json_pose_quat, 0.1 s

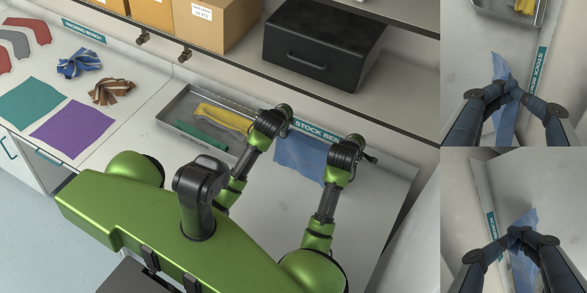R 722 -121 275, 43 1 -90, -90 3 -43, 0, tips 0 -4 144, 12 0 145, -12 4 147. L 717 130 275, 42 1 -91, 90 8 42, 0, tips 0 4 142, 12 -2 143, -12 -7 145. Base. Camera -272 -265 1437, 52 36 -77, 56 -83 -1
{"right": {"position": [0.722, -0.121, 0.275], "rotation": [0.161, -0.679, 0.701, -0.150], "gripper": 0.000, "thumb": [0.000, -0.004, 0.144], "index": [0.012, 0.000, 0.145], "middle": [-0.012, 0.004, 0.147]}, "left": {"position": [0.717, 0.130, 0.275], "rotation": [0.156, 0.663, 0.717, 0.151], "gripper": 0.000, "thumb": [0.000, 0.004, 0.142], "index": [0.012, -0.002, 0.143], "middle": [-0.012, -0.007, 0.145]}, "base": [0.000, 0.000, 0.000]}

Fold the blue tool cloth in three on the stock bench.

{"right": {"position": [0.719, -0.121, 0.270], "rotation": [0.157, -0.679, 0.702, -0.144], "thumb": [0.000, 0.015, 0.133], "index": [0.012, -0.013, 0.138], "middle": [-0.012, -0.013, 0.138]}, "left": {"position": [0.713, 0.130, 0.270], "rotation": [0.150, 0.664, 0.717, 0.148], "thumb": [0.000, -0.009, 0.135], "index": [0.012, 0.006, 0.140], "middle": [-0.012, 0.006, 0.139]}}
